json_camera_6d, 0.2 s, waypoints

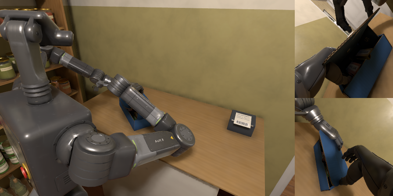R -77 6 858, 9 68 73, 27 -72 64, 62, tips 0 0 122, 21 77 126, 4 77 125, -13 78 121, -28 80 109. L -105 -6 1006, 50 72 49, -86 31 41, 75, tips 14 -9 124, 19 -101 123, 3 -97 125, -13 -90 121, -28 -87 109. Base. Camera 1469, 1 -87 -49
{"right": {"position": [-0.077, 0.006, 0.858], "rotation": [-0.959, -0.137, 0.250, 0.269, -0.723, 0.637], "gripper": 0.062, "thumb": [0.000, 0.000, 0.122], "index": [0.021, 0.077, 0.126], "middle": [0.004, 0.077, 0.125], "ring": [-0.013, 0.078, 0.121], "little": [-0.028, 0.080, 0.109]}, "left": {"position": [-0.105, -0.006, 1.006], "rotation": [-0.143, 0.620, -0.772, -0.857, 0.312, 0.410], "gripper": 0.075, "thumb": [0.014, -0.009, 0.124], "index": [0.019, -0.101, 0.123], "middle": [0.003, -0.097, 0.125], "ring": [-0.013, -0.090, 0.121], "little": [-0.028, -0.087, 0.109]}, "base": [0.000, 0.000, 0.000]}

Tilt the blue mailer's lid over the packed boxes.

{"right": {"position": [-0.084, 0.004, 0.870], "rotation": [-0.954, -0.176, 0.242, 0.290, -0.744, 0.602], "gripper": 0.047, "thumb": [0.038, 0.046, 0.114], "index": [0.021, 0.076, 0.125], "middle": [0.004, 0.077, 0.125], "ring": [-0.013, 0.078, 0.121], "little": [-0.027, 0.080, 0.109]}, "left": {"position": [-0.105, 0.003, 0.995], "rotation": [-0.140, 0.625, -0.768, -0.882, 0.274, 0.384], "gripper": 0.049, "thumb": [0.015, -0.017, 0.124], "index": [0.021, -0.082, 0.126], "middle": [0.004, -0.085, 0.125], "ring": [-0.013, -0.089, 0.121], "little": [-0.028, -0.087, 0.109]}, "base": [0.000, 0.000, 0.000]}
